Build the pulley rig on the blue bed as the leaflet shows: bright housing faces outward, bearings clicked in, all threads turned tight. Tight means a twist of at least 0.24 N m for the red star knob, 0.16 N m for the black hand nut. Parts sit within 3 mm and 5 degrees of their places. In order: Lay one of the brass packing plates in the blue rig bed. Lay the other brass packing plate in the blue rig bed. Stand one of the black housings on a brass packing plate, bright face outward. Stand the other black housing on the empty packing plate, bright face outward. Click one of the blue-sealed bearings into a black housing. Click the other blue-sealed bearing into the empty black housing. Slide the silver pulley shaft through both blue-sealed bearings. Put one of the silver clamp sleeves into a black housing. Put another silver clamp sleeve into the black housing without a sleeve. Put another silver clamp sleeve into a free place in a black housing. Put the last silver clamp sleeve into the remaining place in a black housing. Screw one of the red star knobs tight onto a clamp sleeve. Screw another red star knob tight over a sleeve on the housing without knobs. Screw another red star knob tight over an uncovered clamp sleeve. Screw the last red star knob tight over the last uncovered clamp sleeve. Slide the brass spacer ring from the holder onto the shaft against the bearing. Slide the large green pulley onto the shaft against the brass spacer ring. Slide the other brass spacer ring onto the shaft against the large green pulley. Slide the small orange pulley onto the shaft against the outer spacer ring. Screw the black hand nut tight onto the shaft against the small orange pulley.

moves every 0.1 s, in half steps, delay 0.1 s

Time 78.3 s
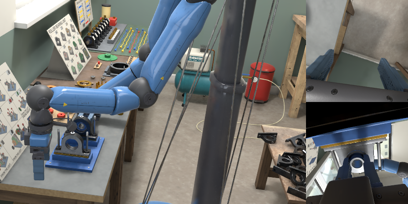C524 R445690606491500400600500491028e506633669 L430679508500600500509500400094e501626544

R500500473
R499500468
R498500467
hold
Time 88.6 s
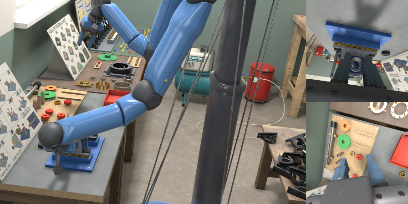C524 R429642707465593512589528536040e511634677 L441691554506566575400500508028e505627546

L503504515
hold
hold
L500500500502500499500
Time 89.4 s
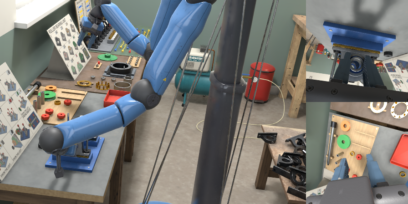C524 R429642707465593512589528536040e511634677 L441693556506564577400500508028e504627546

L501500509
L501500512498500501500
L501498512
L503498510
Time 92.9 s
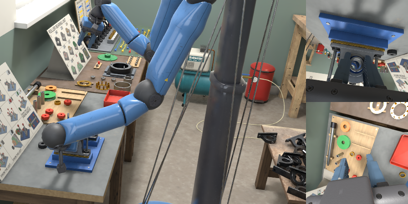C524 R429642707465593513589528536040e511634678 L442693563507564577400500509028e506629549

hold
L499498496
L500498497498500501512
hold
hold
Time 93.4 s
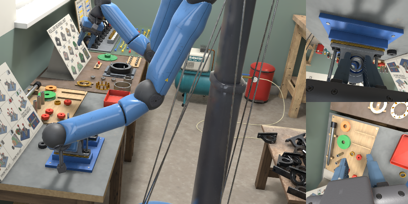C524 R429642707465593513589528536040e511634677 L442693562506564576400500508028e507629549

hold
hold
hold
hold
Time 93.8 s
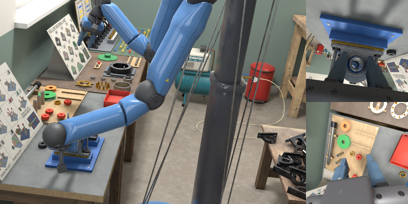C524 R429642707465593513589528536040e511634677 L442692562506564576400500508040e507629549

R506498515497506500500 L500492490
R514500532495514496500 L498482477497500500500
R527520557491522494500 L497472462482500506500
R536546580490532493497 L500466453467502512500
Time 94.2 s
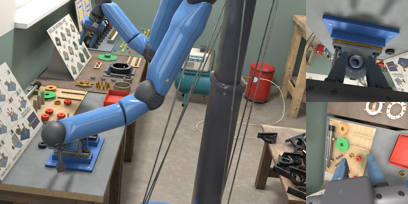C524 R431642712468594512592528529040e510634678 L441690558506567574400500508040e507629548

R542564591489538491500 L509460454456504515500
R543572593489538491500 L517454458452504515500
R541574587490538490500 L526448464449504515500
R535570576493536490500 L532444469447506516500
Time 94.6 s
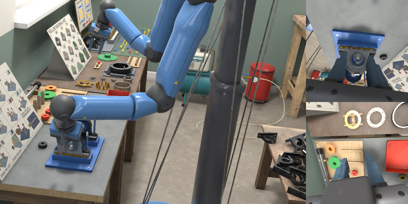C524 R440657731477597511597523500037e513634682 L444680548498588548401491512040e516632553

R523558552495528494500 L540442473443508514500
R512542526496518495500 L544444475442508512500
R504522509500510497500 L537464480453506510500
L528486484466504508500
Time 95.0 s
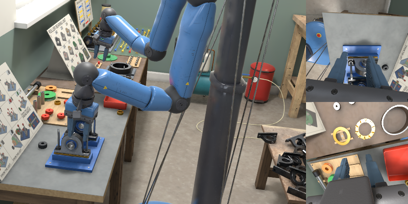C524 R445669741484598510596518481037e512633685 L452668542489599508403487521040e529635560

R502500499500500500500 L513498491482502503500
L503500498
hold
hold
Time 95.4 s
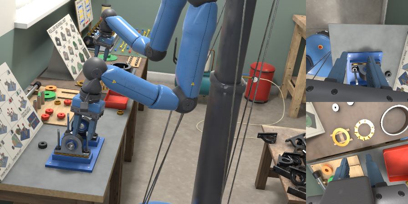C524 R445669741484598511596518480037e513633685 L455667541487599496404488524040e535636563

L500500500
R500498500 B499497506
B498493518
B498487531
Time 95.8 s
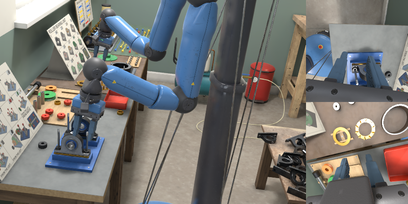C524 R443669740484598510597518481037e512633685 L456667540487599497403488523040e536636563

B497483542
B496478552
B495475560
B495472567
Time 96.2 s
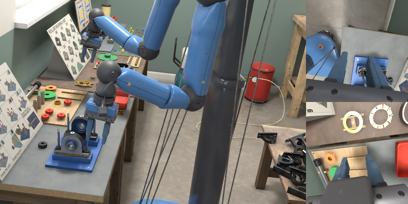C524 R428669732483598508598518495037e505633687 L469667535488599495401488509040e543636568

B495471572
B495470574
B495470574
B496470573
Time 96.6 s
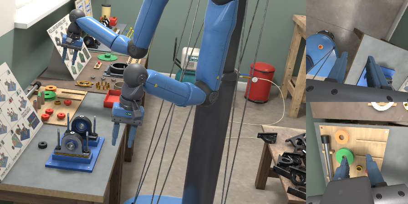C524 R407669715481598504597518517037e492633688 L490667532489599492402488487040e555636581

B496472569
B496474563
B496478554
B496482545
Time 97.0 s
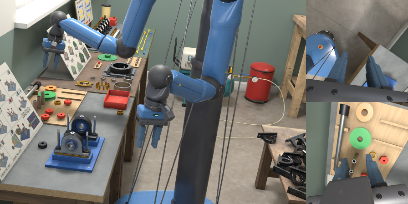C524 R390669695481598500591518537037e479633686 L509667534491599490406488467040e564636595

B497487535
B498491523
B499496510
hold
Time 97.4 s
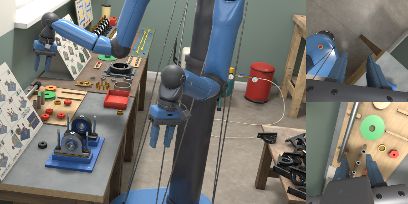C524 R384669685481598498588518545037e473633683 L518667535492599489410488458040e567636602

hold
R489504513499510496500
R474514526497524492500
R456546545495538486500
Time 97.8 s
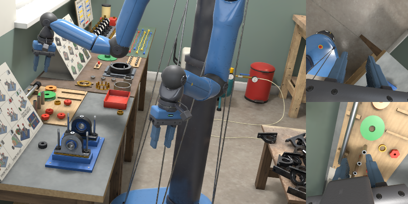C524 R383670686483599499590516540037e471633684 L519667535492599489410488458040e567636603

R445576557495548484500
R447586556497548482500
R457582546498544484500
R474562529500534490500
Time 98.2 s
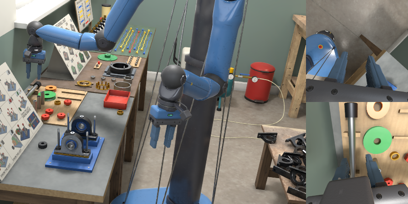C524 R372686698496600499600504507037e456627687 L518667535492599489410488458040e567636603

R488540514501522494500
R496520505502510499500
hold
R502500499500500500500
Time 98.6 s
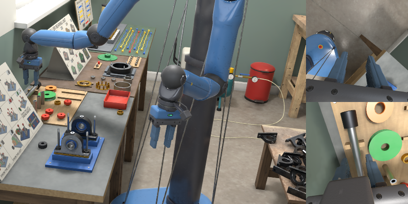C524 R369694701500600500600500492037e447623690 L518667535492599489410488458040e567636603

hold
R500502500
R500512500
R499524498
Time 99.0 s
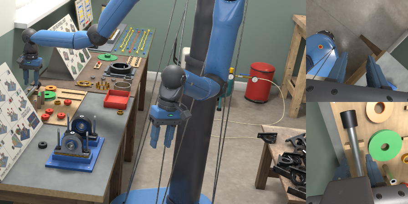C524 R369694701500600500600500492037e447623690 L518667535492599489410488458040e567636603

R499540498
R500550500
R500540500
R500520500
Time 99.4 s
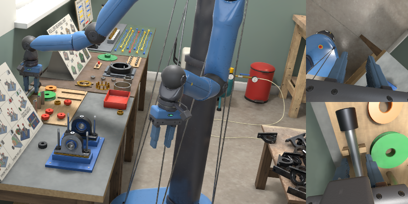C524 R369703701500600500600500492037e445621690 L518667535492599489410488458040e567636603

R500506500
R500500500
hold
R500500500502502499463
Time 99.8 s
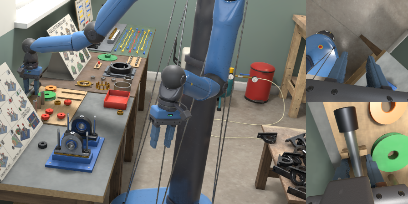C524 R369705701500600500600500492037e444621690 L518667535492599489410488458040e567636603

hold
R500500500500500500500
hold
hold
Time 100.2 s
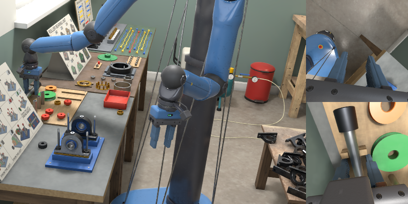C524 R369705701500600500600500492030e444620690 L518667535492599489410488458040e567636603

R500498500
hold
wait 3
R503484500
R505468496500498500500
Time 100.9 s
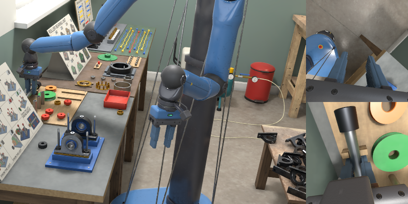C524 R369705701500600500600500492019e444620690 L518667535492599489410488458040e567636603

R517444483500492500500
R531426468500486503500
R547420456498482504500
R558416448498478504500
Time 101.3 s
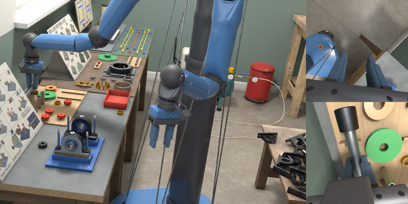C524 R372696697500600501600500498019e452625688 L518667535492599489410488458040e567636603

R564422446500478503500
R569432445500478503500
R574440446501484504500
R581442448502492506500
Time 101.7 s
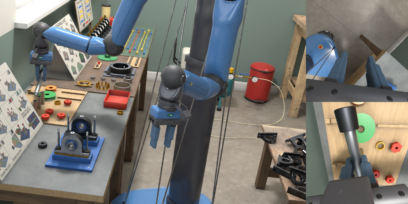C524 R386680685497600501599503515019e468632683 L518667535492599489410488458040e567636603

R586448452503498508500
R591454456503502508500
R595462458501504509500
R596468462501502512500
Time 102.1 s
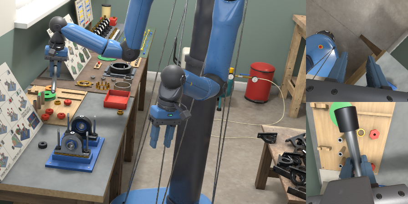C524 R405669675491600504598508518019e486635682 L518667535492599489410488458040e567636603

R598480465499502513500
R602492467497502512500
R599512470495504514500
R594532473493508515500
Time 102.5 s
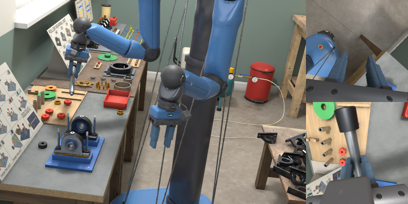C524 R427666667482598505597517516019e509634688 L518667535492599489410488458040e567636603

R582556477493512515500
R565574480492516513500
R546586481489520513500
R530586483491522511500
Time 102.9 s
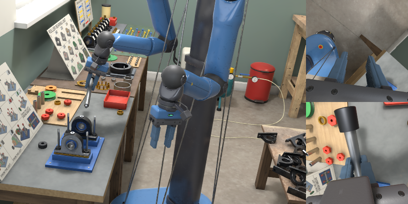C524 R444678661472596504596528506019e526627706 L518667535492599489410488458040e567636603

R517558483493514508500
R507526482495506504500
hold
R502496496
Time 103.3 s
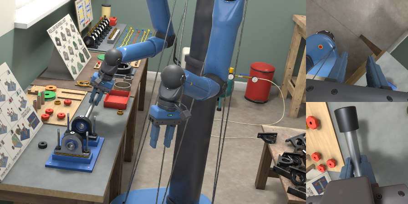C524 R448692658467594503594533493019e523625713 L518667535492599489410488458040e567636603

hold
hold
R500496497497502502500
R499498496
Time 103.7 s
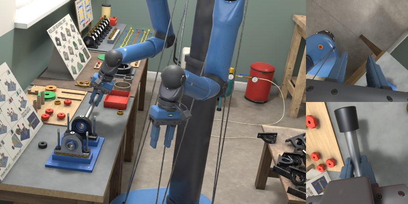C524 R449692657467594503594533493019e523626713 L518667535492599489410488458040e567636603

R501498494
R500496493
hold
R502494499497500502500
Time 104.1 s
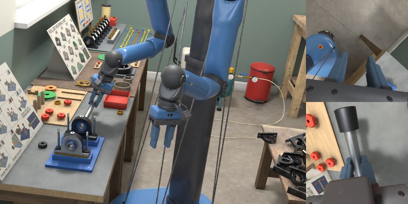C524 R448693656466594503594534492019e522626713 L518667535492599489410488458040e567636603

hold
hold
hold
hold
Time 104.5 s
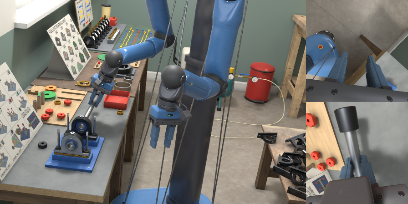C524 R448693656465594502593535492019e522626714 L518667535492599489410488458040e567636603

R500494497
hold
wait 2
R500494497
R500494493
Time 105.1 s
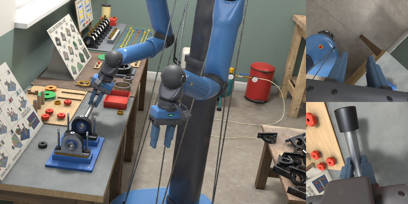C524 R448692656465594502593535492019e522626714 L518667535492599489410488458040e567636603

R500496490
R502496489
R502494489
R502494489
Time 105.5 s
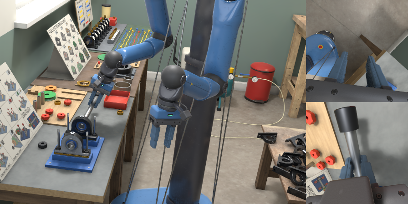C524 R448693654465594502593535492019e520626713 L518667535492599489410488458040e567636603

R502494489
R499494488
R499494488
R501496487
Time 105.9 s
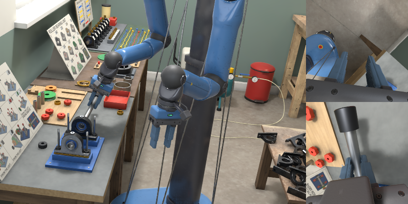C524 R448692652465594502593535492019e518627713 L518667535492599489410488458040e567636603

R501494487
R500494490
R501494492
hold
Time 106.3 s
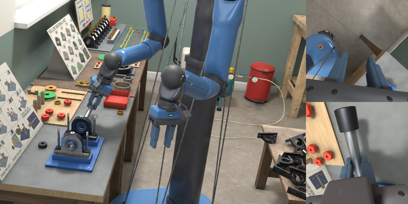C524 R448693649465594502593535492019e515628712 L518667535492599489410488458040e567636603

hold
hold
R500494483
R498494464
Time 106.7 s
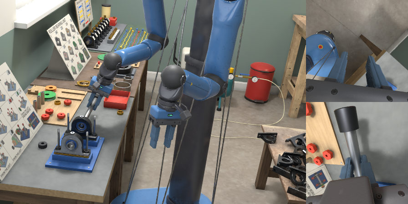C524 R448693648465594502593535492019e515628712 L518667535492599489410488458040e567636603

R496494441
R495496425
R494494418
R496494416
